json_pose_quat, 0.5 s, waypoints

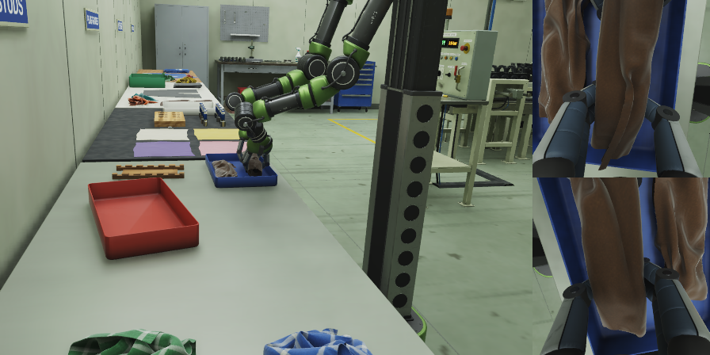R 457 -120 855, 8 27 -96, 100 -7 6, 4, tips 0 -11 146, 12 10 147, -12 9 146. L 457 -15 855, 9 -40 -91, -100 -1 -10, 3, tips 0 11 146, 12 -11 147, -12 -9 146. Base. Camera 764 1594 1316, -21 -94 -29, -98 20 4
{"right": {"position": [0.457, -0.120, 0.855], "rotation": [0.072, -0.720, -0.679, -0.122], "gripper": 0.004, "thumb": [0.000, -0.011, 0.146], "index": [0.012, 0.010, 0.147], "middle": [-0.012, 0.009, 0.146]}, "left": {"position": [0.457, -0.015, 0.855], "rotation": [0.111, 0.686, -0.696, 0.179], "gripper": 0.003, "thumb": [0.000, 0.011, 0.146], "index": [0.012, -0.011, 0.147], "middle": [-0.012, -0.009, 0.146]}, "base": [0.000, 0.000, 0.000]}

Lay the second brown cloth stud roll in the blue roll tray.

{"right": {"position": [0.457, -0.120, 0.849], "rotation": [0.087, -0.718, -0.682, -0.108], "gripper": 0.000, "thumb": [0.000, -0.009, 0.145], "index": [0.012, 0.008, 0.147], "middle": [-0.012, 0.008, 0.146]}, "left": {"position": [0.456, -0.015, 0.848], "rotation": [0.129, 0.692, -0.693, 0.155], "gripper": 0.001, "thumb": [0.000, 0.009, 0.146], "index": [0.012, -0.009, 0.146], "middle": [-0.012, -0.008, 0.146]}}
